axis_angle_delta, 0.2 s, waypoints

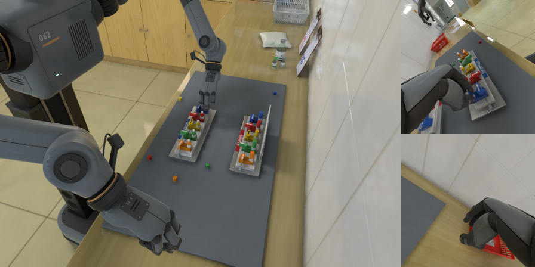R 610 -353 251, 1 1 -100, 100 3 1, 28, tips 17 24 123, 25 68 125, 6 69 124, -13 40 67. L 448 275 74, 0 0 -100, -21 98 0, 5, tips 17 -36 123, 24 -57 125, 6 -58 125, -14 -43 56. Base. Camera 786 -546 755, -29 66 -69, 92 40 0

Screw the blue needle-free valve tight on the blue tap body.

right position: 0.1 0.0 0.0; gripper: 2.8; thumb: 0.0 0.0 0.0; index: 0.0 0.0 0.0; middle: 0.0 0.0 0.0; ring: 0.0 0.0 0.0
left position: 0.1 0.1 0.0; rotation: 0.00 0.00 -1.00 25.7; gripper: 0.0; thumb: 0.2 -2.4 -1.1; index: -0.1 1.3 -0.5; middle: 0.0 1.3 -0.7; ring: 0.0 0.0 0.0
base: 0.0 0.0 0.0
